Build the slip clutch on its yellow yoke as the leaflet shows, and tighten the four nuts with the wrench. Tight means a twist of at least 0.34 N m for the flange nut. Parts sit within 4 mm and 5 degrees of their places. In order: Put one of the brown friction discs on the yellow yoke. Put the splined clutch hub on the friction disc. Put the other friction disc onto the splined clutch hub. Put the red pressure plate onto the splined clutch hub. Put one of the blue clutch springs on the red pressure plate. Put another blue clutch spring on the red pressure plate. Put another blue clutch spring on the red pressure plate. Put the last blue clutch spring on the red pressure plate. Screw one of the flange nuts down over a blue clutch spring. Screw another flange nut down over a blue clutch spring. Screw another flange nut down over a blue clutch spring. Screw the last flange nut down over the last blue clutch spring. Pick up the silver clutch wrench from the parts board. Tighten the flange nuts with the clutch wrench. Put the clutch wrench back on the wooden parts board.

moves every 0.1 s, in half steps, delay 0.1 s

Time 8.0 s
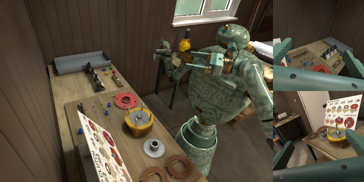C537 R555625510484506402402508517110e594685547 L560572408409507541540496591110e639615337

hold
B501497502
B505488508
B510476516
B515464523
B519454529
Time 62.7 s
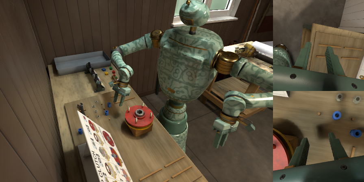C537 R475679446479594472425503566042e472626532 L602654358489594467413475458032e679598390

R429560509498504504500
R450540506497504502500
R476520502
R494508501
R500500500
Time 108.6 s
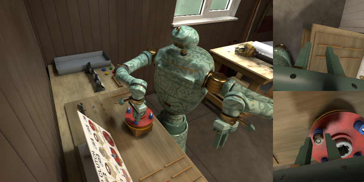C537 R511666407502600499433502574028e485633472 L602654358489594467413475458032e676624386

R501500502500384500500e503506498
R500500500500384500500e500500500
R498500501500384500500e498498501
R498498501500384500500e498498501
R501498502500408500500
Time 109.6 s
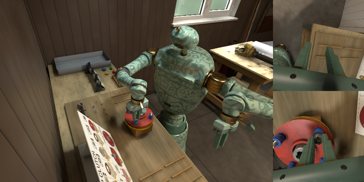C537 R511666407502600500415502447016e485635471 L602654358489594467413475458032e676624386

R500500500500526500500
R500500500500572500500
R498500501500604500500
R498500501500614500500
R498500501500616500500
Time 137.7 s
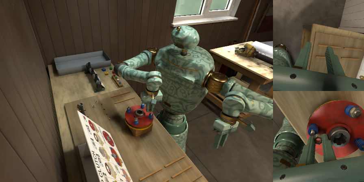C537 R532662419502600500404502471016e485627472 L602654358489594467413475458032e676623386

R508500498499496498500
hold
hold
R499506503499502503500
R499514503
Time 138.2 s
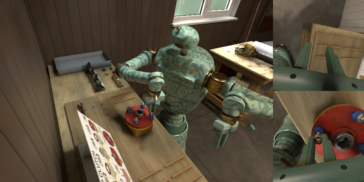C537 R533662419502600500405502470016e485628471 L602654358489594467413475458032e676623386

R498518501
R498518501
hold
hold
hold
R500500500500546500500
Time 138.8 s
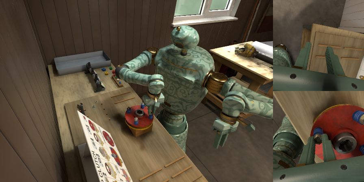C537 R533665419502600500405502470016e485630471 L602654358489594467413475458032e676623386

R500500500500594500500
R500500500501612502500e492458507
R500500500501614502500
R500500500500614500500
R500500500500612500500
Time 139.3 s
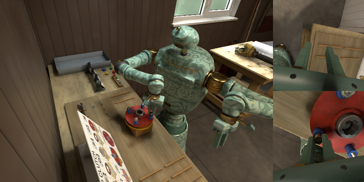C537 R533665419502600500415502553016e484619473 L602654358489594467413475458032e676624386

R500500500501614502500
R500500500500614500500
R500500500500612500500
R500500500500612500500
R500500500500612500500
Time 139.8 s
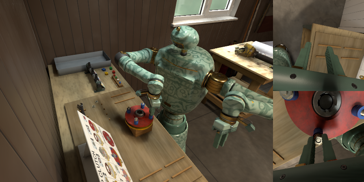C537 R533666419502600499504501600016e486606474 L602654358489594467413475458032e676624386

R501500502502614499500
R501500502500612500500
R501500502500614500500
R501500502502614499500
R501500502502612499500
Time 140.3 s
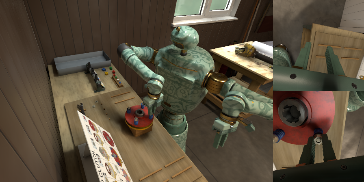C537 R533666418502600499589499545016e491593476 L602654358489594467413476458032e676624386

R501500502500612500500
R500500500500614500500
R500500500500614500500e528470500
R500500500500612500500e513488499
R500500500500612500500e503498498
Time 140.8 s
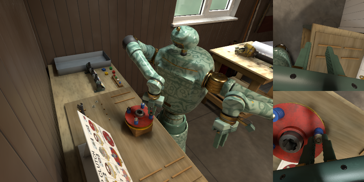C537 R533666418501600499583498445016e498584477 L602654358489594467413475458032e676624386

R500502500500606500500e499502498
R500502500500566500500
hold
hold
hold
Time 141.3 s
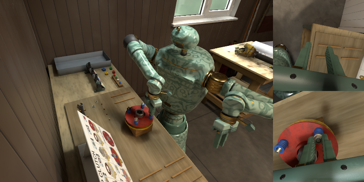C537 R533666418501600499536499407016e498584476 L602654358489594467413475458032e676623386

R500502500500500500512
hold
hold
hold
R501496502500474500500
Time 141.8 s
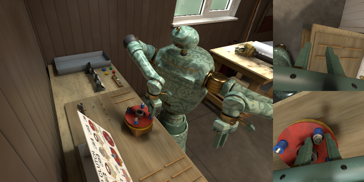C537 R533667418501600499536499407028e498584476 L602654358489594467413475458032e676623386

R501496502500430500500
R501498502500398500500
R500500500500388500500
R500500500500388500500
R501500502500388500500
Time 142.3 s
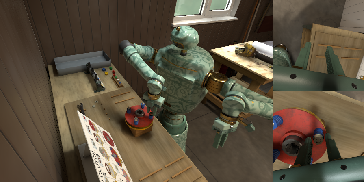C537 R533666418502600499594498466028e490594476 L602654358489594467413475458032e676623386

R501500502500386500500
R501500502500386500500
R500498500500388500500
R501498502500388500500
R501500502500388500500
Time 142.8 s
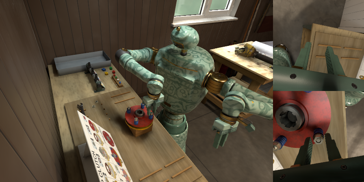C537 R533666419502600499576499565028e485607474 L602654358489594467413475458032e676623386

R501500502500388500500
R500500500500390500500
R500500500500388500500e498552492
R501500502500386500500
R501500502498388501500
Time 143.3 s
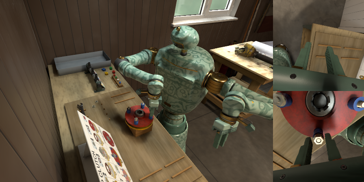C537 R533666419502600500482500598028e484620473 L602654358489594467413475458032e676624386

R501500502498386501500
R501500502500388500500e510550490
R500500500500388500500
R500500500498388501500
R501500502498414501500e505516497
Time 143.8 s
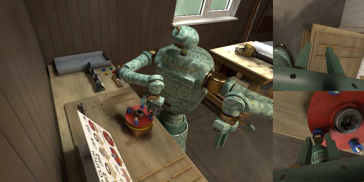C537 R533666419502600500406502533028e486633471 L602654358489594467413475458032e676624386

R501500502500458500500
R500500500500490500479
hold
hold
hold
R500498500500526500500
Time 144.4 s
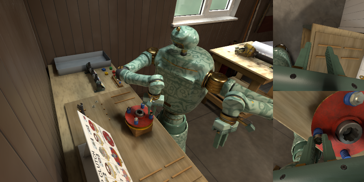C537 R533666419502600500401502515016e486633471 L602654358489594467413475458032e676624386

R500500500500570500500
R501500502500602500500
R501500502500612500500
R501500502500614500500e496456505
R501500502500614500500
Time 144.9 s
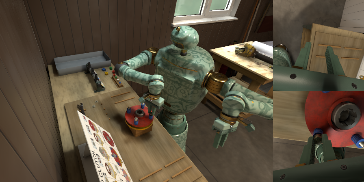C537 R533666419502600499439502579016e484622472 L602654358489594467413475458032e676624386

R501500502502614499500
R501500502502612499500
R501500502500614500500
R501500502502614499500
R501500502502614499500
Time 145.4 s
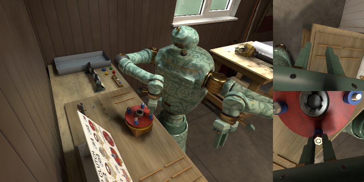C537 R533666419502600499540500592016e485609474 L602654358489594467413475458032e676624386

R501500502500612500500
R503500501500614500500
R502500499502614499500
R502500499502614499500
R500500500500616500500
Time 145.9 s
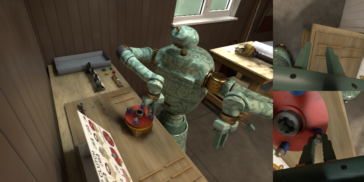C537 R533666419502600499599498511016e489596475 L602654358489594467413475458032e676624386

R500500500500614500500
R500500500500612500500
R500500500500612500500
R502500499500614500500e528470500
R502500499500614500500e513488499
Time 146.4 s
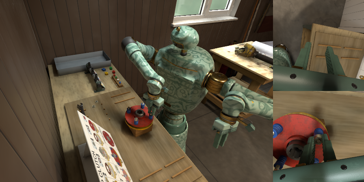C537 R534666419502600499558498418016e497585476 L602654358489594467413475458032e676624386

R502500499500614500500
R500500500500588500500
R500500500500544500500
hold
R500500500500500500500
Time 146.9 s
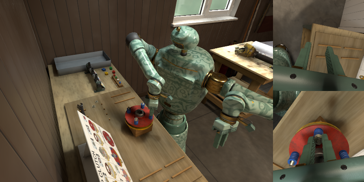C537 R534667418501600499489499401016e501581477 L602654358489594467413475458032e676624386

hold
R500500500500500500512
hold
hold
hold
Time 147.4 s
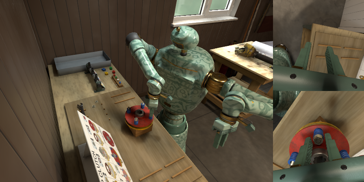C537 R534667418501600499488499401028e501581477 L602654358489594467413475458032e676624386

R501498502500472500500
R501498502500426500500
R501500502500394500500
R500500500500386500500
R501500502500382500500
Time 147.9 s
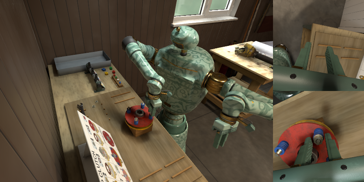C537 R534666418502600499554498416028e494589476 L602654358489594467413475458032e676624386

R501498502500384500500
R500500500500384500500
R500500500500382500500
R501500502500382500500
R501500502500382500500
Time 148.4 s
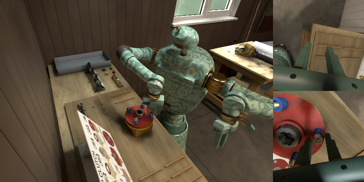C537 R533666419502600499600498509028e486603475 L602654358489594467413475458032e676624386

R501500502500384500500
R500500500500384500500
R500500500500382500500
R501500502500382500500e494554494
R501500502498384501500
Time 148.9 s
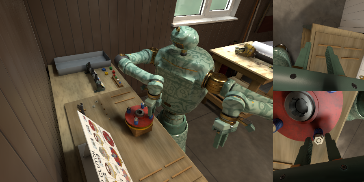C537 R533666419502600500539499592028e484616473 L602654358489594467413475458032e676624386

R501500502498382501500
R501500502500384500500
R500500500500382500500e507550492
R500500500500384500500
R501500502500384500500e510550494
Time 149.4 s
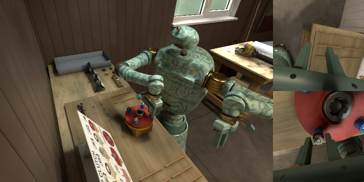C537 R533666419502600500436501577028e485629471 L602654358489594467413476458032e676624386

R501498502498384501500e509534495
R500498500498382501500e505518497
R500500500500382500500e502504499
R501500502500384500500e498498501
R499500503500410500500
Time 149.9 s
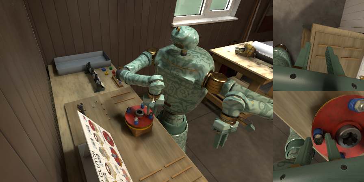C537 R533666419502600500402501479028e486634471 L602654358489594467413475458032e676624386

R498500501500456500500
R500500500500488500479
hold
hold
hold
R500498500500526500500
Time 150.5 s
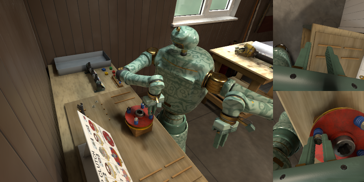C537 R533666419502600500408501460016e486635471 L602654358489594467413475458032e676624386

R500498500500572500500
R500498500500606500500
R500498500501618502500
R500498500501618502500
R500498500500616500500e497454506
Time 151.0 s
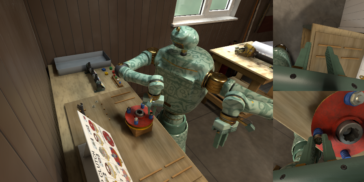C537 R533666419502600500407502536016e484623472 L602654358489594467413475458032e676624386

R500498500500618500500
R500498500501618502500
R500498500501618502500
R501498502500618500500
R501498502500618500500
